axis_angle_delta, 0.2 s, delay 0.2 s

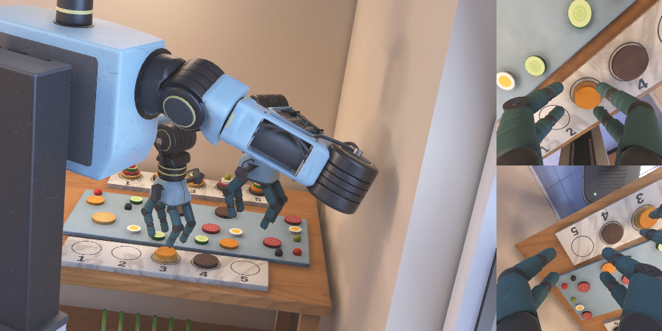R 332 -256 153, 0 0 -100, 0 100 0, 57, tips 19 -37 131, 19 37 131, -19 37 131, -19 -36 131. L 298 -82 62, 3 -1 -100, -26 -96 0, 41, tips 19 29 131, 19 -28 131, -19 -28 131, -19 28 131. Base. Camera -997 -836 804, 85 39 -35, 45 -88 13

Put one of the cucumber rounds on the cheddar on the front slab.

right position: 0.0 0.0 0.0; gripper: 5.8; thumb: 0.0 0.0 0.0; index: 0.0 0.0 0.0; middle: 0.0 0.0 0.0; ring: 0.0 -0.1 0.0
left position: 6.2 4.3 -0.7; rotation: -0.16 -0.99 -0.01 2.9; gripper: 4.4; thumb: 0.0 0.2 0.0; index: 0.0 -0.2 0.0; middle: 0.0 -0.3 0.0; ring: 0.0 0.3 0.0
base: 0.0 0.0 0.0
